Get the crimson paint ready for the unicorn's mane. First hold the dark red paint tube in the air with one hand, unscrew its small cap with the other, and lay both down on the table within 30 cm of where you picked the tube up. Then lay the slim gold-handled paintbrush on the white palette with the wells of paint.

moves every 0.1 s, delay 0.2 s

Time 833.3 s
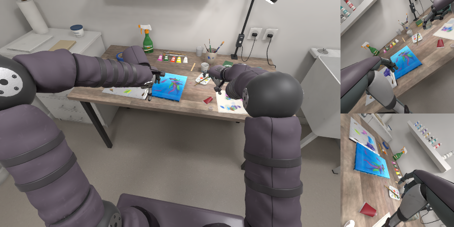C549 R562641423511593536446475580081t515476637i515609640m507535579r491532570l478532562e551554307 L483631402500600499478499402114t515524637i524391641m507391641r491468570l477468562e433541301

R517484447493502503500
R513488459494502502500
R507493475
hold
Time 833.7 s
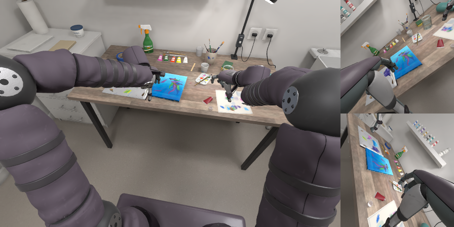C549 R567635403509595529448480583081t515476637i515609640m507535579r491532570l478532562e558541291 L483631402500600499478499402114t515524637i524391641m507391641r491468570l477468562e433541301

hold
hold
R501499499
hold
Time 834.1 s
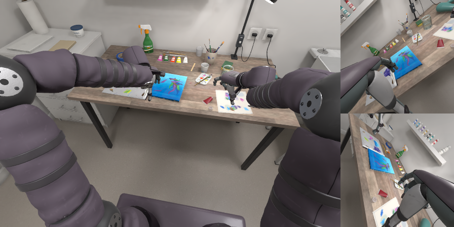C549 R569634399509596526449482584081t515476637i515609640m507535579r491532570l478532562e561538286 L482631403500600500478500402114t515524637i524391641m507391641r491468570l477468562e433541301

hold
hold
hold
hold
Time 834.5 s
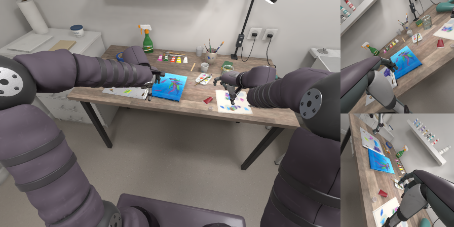C549 R569634399509596526449482584081t515476637i515609640m507535579r491532570l478532562e561538286 L482631402500600500478500402114t515524637i524391641m507391641r491468570l477468562e433541301

hold
hold
hold
hold
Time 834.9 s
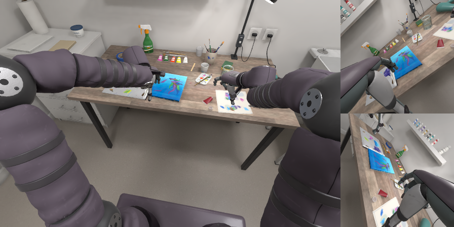C549 R569634399509596526449482584081t515476637i515609640m507535579r491532570l478532562e561538286 L482631402500600500478500402114t515524637i524391641m507391641r491468570l477468562e433541301

hold
hold
hold
hold
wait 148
done
